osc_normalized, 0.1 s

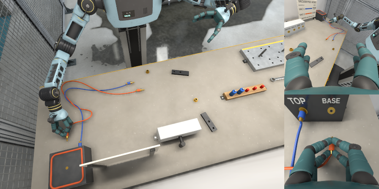R 608 -520 32, 72 -1 -69, -1 -100 0, 0, tips 19 -4 130, 19 6 130, -19 8 131, -19 -10 131. L 338 302 284, 24 -91 -35, -87 -36 34, 112, tips 19 66 131, 19 -66 131, -19 -66 131, -19 66 131. Base. Camera 889 -138 828, -44 8 -89, 24 97 -3

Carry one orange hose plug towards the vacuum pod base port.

[0.000, 0.000, 0.000, 0.000, 0.000, 0.000, 1.00, 0.000, 0.000, 0.000, 0.000, 0.000, 0.000, 0.000, 0.000, 0.000, 0.000, 0.000, 0.000, 0.000, 0.000, 0.000, 0.000, 0.000, 0.000, -1.00, 0.000, 0.000, 0.000, 0.000, 0.000, 0.000, 0.000, 0.000, 0.000, 0.000, 0.000, 0.000, 0.000, 0.000, 0.000]
